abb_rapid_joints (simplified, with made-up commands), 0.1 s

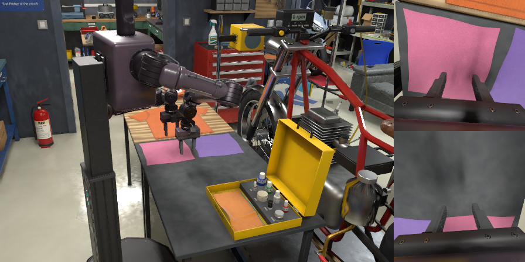R joints 71 20 -108 107 -72 -25 94, 312 -39 101, 0 -1 -100, -99 14 0, 50. L joints -22 -4 0 120 -30 -98 -68, 330 174 104, 0 0 -100, 99 -11 0, 50. Torso joints 889. Base. Camera -396 -1343 897, 46 78 -42, 87 -49 2
T_ROB_R: MoveAbsJ [70.9,20.1,-108.0,107.2,-71.9,-24.5,94.0], v10, fine, tool0;
T_ROB_R: g_MoveTo 50.2;
T_ROB_L: MoveAbsJ [-22.2,-4.4,-0.4,119.6,-29.7,-98.0,-68.4], v10, fine, tool0;
T_ROB_L: g_MoveTo 50.4;
Set_torso [889.3];
Set_base [0.0,0.0,0.0];

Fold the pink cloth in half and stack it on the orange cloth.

T_ROB_R: MoveAbsJ [71.6,10.7,-110.1,103.9,-71.4,-23.6,102.5], v400, fine, tool0;
T_ROB_L: MoveAbsJ [-22.9,-7.6,7.0,120.3,-31.6,-97.4,-77.1], v300, fine, tool0;
Set_torso [888.1];
Set_base [0.0,-0.2,0.0];
